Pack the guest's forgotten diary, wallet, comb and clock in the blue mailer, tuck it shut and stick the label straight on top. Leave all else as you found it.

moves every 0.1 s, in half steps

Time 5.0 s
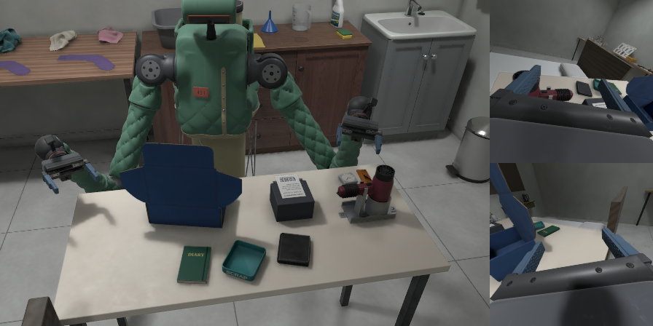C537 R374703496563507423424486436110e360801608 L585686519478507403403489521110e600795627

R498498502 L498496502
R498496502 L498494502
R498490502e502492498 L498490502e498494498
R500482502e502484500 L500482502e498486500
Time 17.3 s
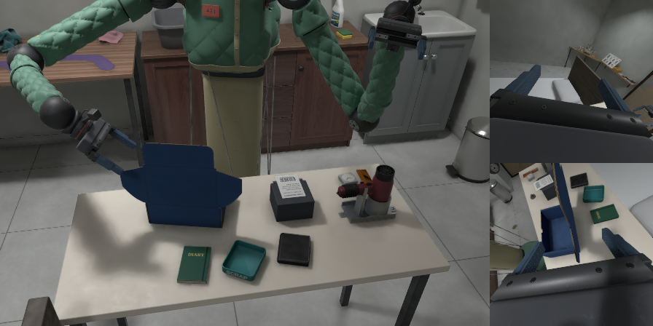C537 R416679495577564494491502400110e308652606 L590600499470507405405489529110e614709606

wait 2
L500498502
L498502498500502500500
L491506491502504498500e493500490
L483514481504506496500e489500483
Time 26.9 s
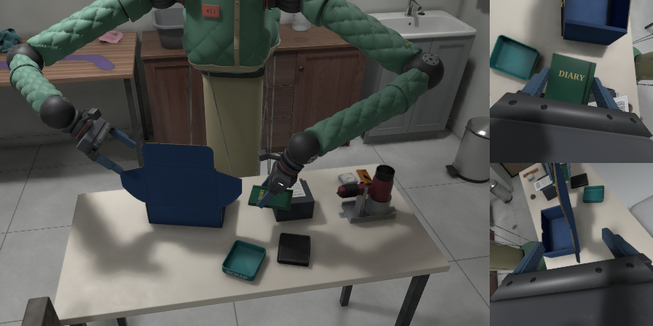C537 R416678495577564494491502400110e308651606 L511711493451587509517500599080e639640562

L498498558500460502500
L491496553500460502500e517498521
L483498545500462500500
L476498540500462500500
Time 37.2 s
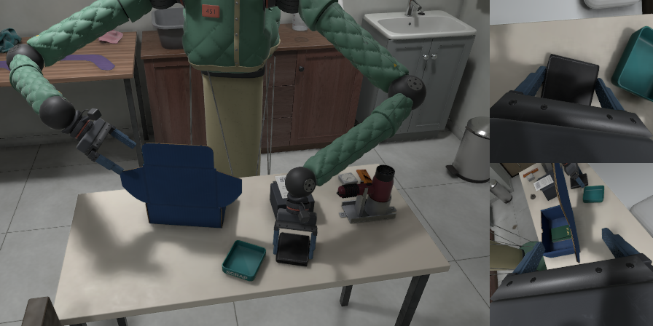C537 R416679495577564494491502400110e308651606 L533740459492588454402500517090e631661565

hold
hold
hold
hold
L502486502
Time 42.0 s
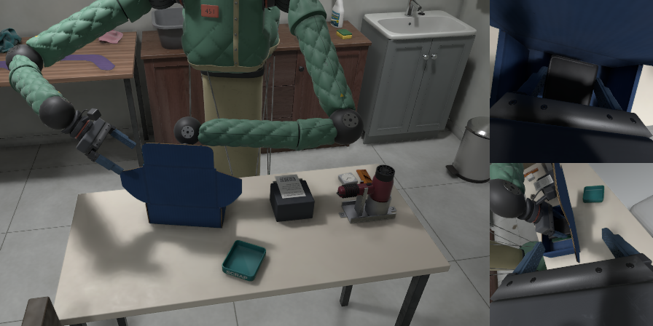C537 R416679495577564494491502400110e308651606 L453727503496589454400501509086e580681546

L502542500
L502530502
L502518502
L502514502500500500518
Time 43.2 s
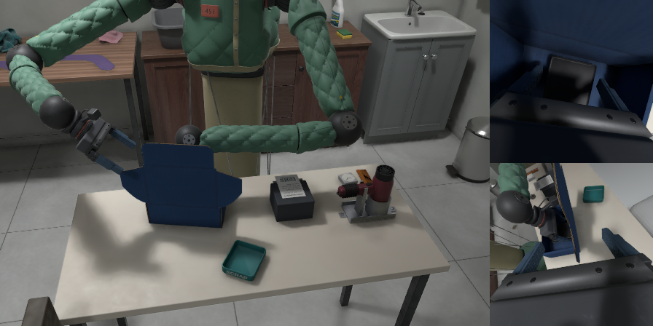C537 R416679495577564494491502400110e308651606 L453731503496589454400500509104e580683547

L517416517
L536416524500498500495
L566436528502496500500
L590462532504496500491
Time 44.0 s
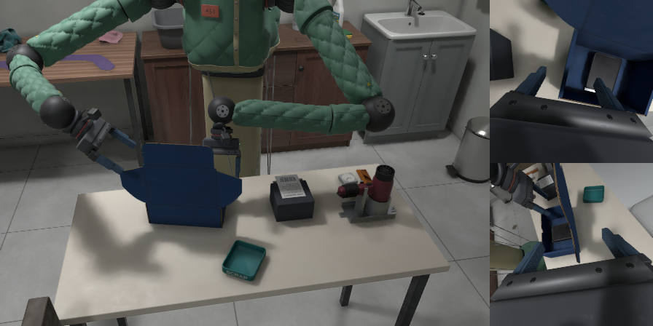C537 R416679495577564494491502400110e308651606 L482713514498590456400500506091e608673554

L606494533504496500500e596470552
L610492533502496500496e598464556
L610492533502496500500
L610494533504496500496
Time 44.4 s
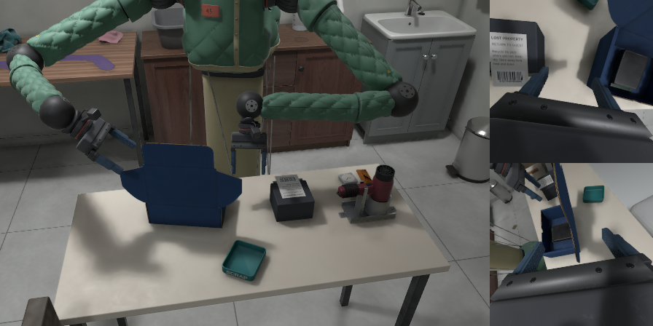C537 R416679495577564494491502400110e308651606 L504712521498591458400500503083e629666566

L612496535504496500500
L608500535504496500497
L608502533504496500500e583438573
L608504533504496500500e579430575
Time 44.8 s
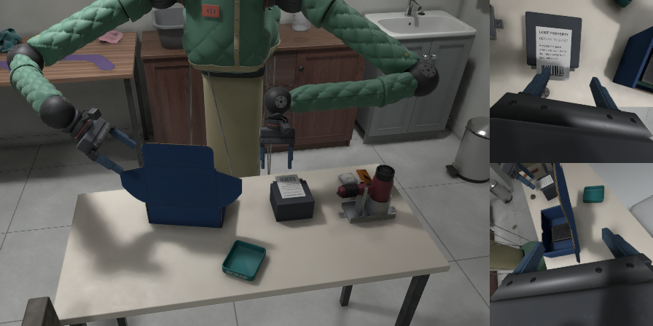C537 R416678495577564494491502400110e308652606 L527712528500592460400500500076e648655583

L610506533504496500500e573428579
L608508533504496500496e567430582
L608512535504496500500e561426582
L608514535504496500497
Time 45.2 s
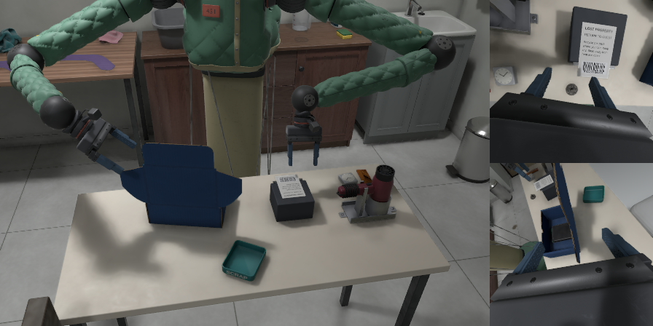C537 R416679495577564494491502400110e308652606 L549714534501593463400500497072e664638601

L606516533504496500500
L606518533504496500500
L606518533502496500500
L608518535502496500496
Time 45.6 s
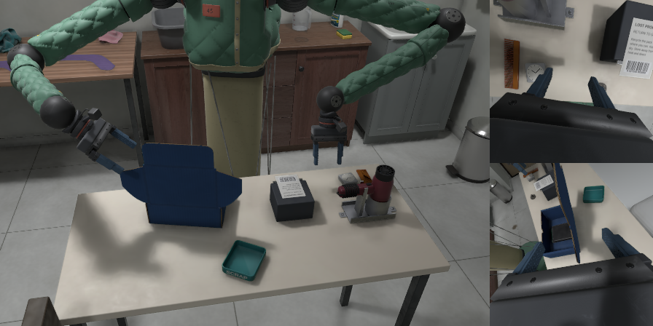C537 R416678495577564494491502400110e308652606 L572718541502594465400500494069e673621619

L606518535504496500500
L604518533504496500500
L604518531504496500500
L604518533504496500497
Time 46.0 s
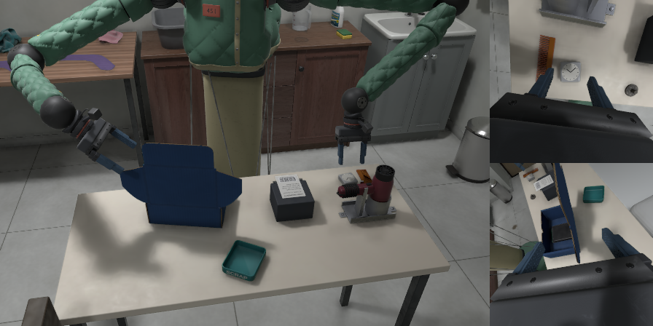C537 R416678495576564494491502400110e308652605 L594723548502595468400500492065e677604632

L590516530502496500500
L572512525502496498500
L551506517
L533502512
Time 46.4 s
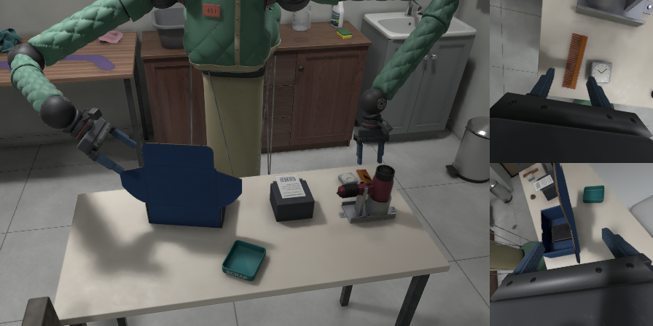C537 R416678495576564494491502400110e308652605 L610726552504595469401500489062e677594639

L512500507
L502498504500500500500
hold
hold
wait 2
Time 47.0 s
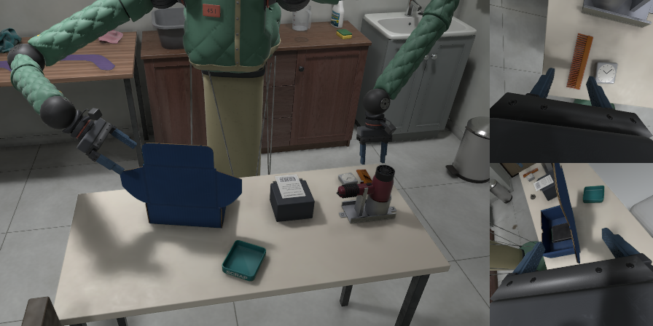C537 R417678495576564494491502400110e308652605 L612726553504595469401500489062e677593640

L494496502
hold
hold
hold
L496506500
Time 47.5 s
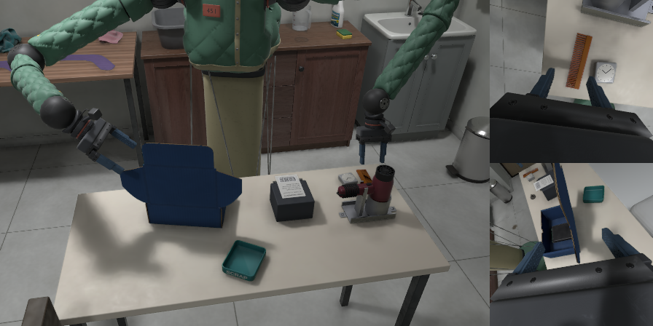C537 R417679495576564494491502400110e308652605 L611726553504595469401500489062e677593640

L494516494
L491532487
L489546483
L489550487
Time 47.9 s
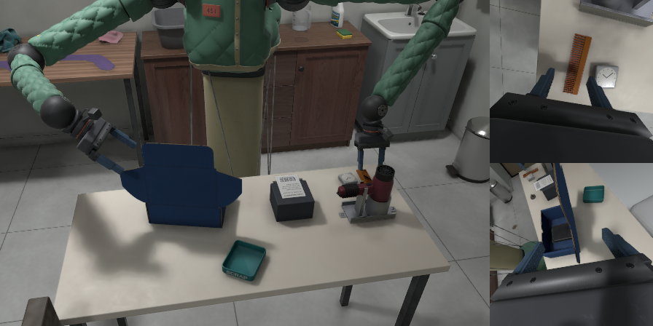C537 R416678495576564494491502400110e308652605 L610733550503595469401500489062e677600635

L492544493500498500500
L494532498
L498522502
L498510502
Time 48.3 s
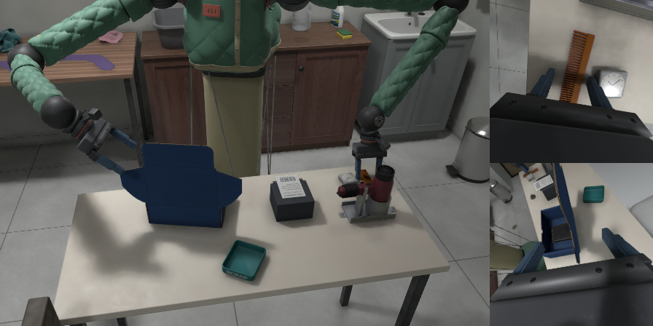C537 R417678495576564494491502400110e308652606 L609741549504595470401500488062e677606632

hold
hold
L498498502500500500469
hold
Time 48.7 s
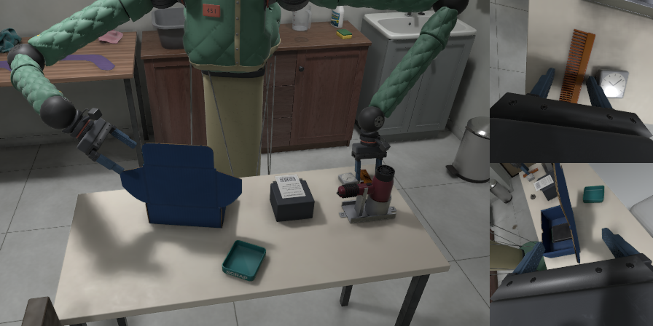C537 R416679495576564494491502400110e308652605 L609741549503595470401500488062e677606632

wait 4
L498498502500500500492
hold
hold
L500488502
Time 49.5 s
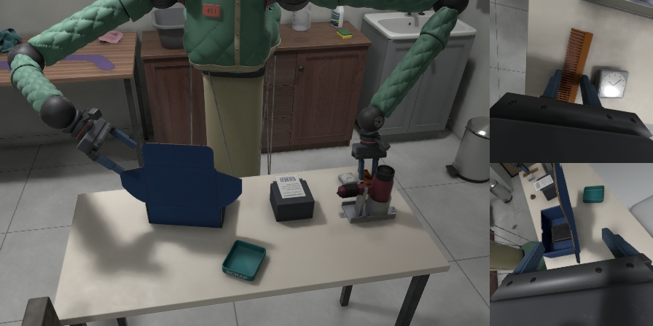C537 R416678495576564494491502400110e308652605 L609741549503595470401500488036e677606632

L498476502
L496452500500502500500
L486434499500504500500
L461424490500512500500
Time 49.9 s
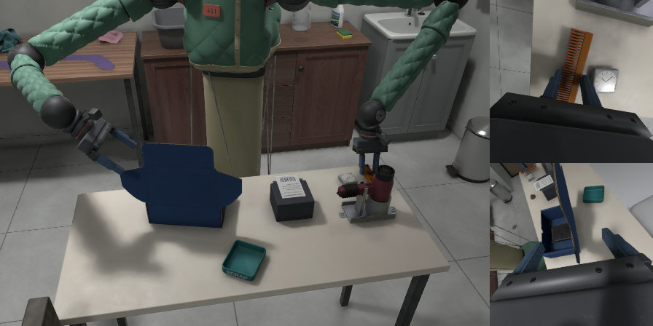C537 R417678495576564494491502400110e308652606 L608733549503595470401500490036e677601634

L429432483500522500500
L404448476500530500500
L396468473498532500500
L390476471498534500500
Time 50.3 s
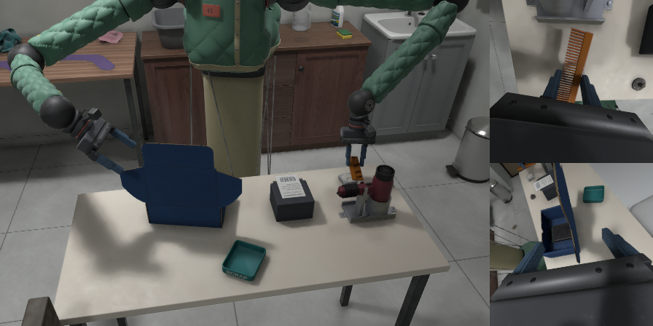C537 R416679495576564494491502400110e308652605 L591722544498595470400500508036e677606630

L388476471500536500500
L388474475500536500500e480574431
L388474473500536502500
L388474473498536502500
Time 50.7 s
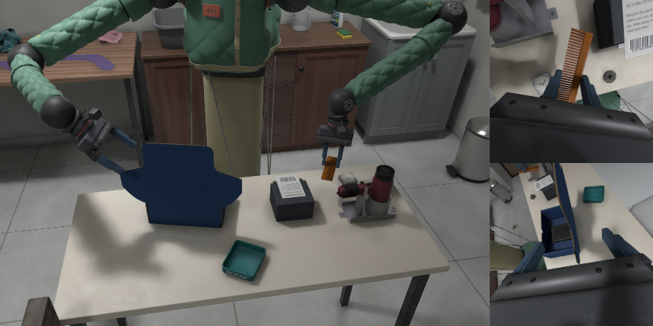C537 R417678495576564494491502400110e308652605 L568718538490595471406500533036e673620618

L390478477500534500500
L386480475500534500500
L386482475500534500500e450572407
L386484477498536500500
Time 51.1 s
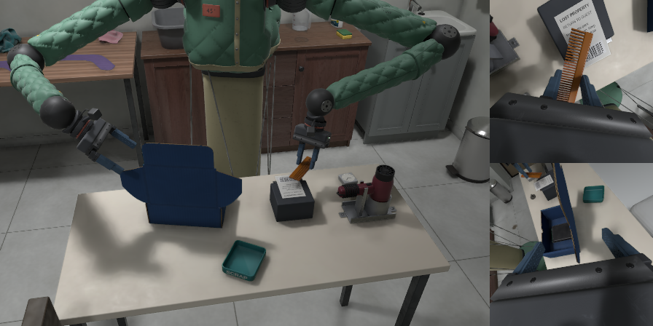C537 R416679495576564494491502400110e308652606 L546714533483595475417500555036e665635602

L386484477498536500500
L386490479500534502500
L391492481500534502500
L391492483500534500500e424548407
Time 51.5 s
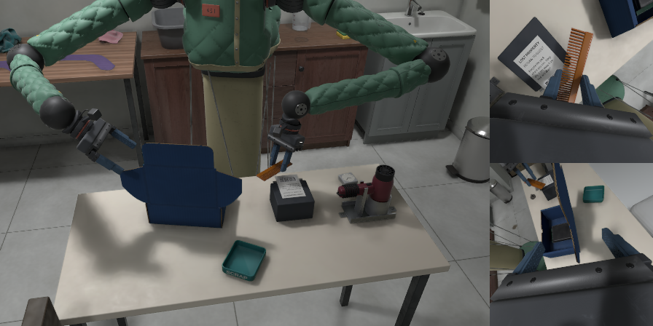C537 R416679495577564494491502400110e308651606 L522712528477595480433499574036e652647584

L389494483498536500500e416544405
L389496483498536500500e412540409
L391498483500534500500
L389496483500534500500
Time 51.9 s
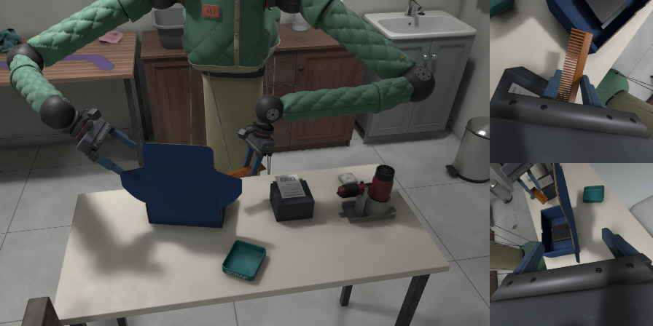C537 R416679495577564494491502400110e308652606 L499712524473595486454500589036e635656566

L389496485500534502500
L393496485500534502500
L393498485500536502500e399514428
L393498483498534500500
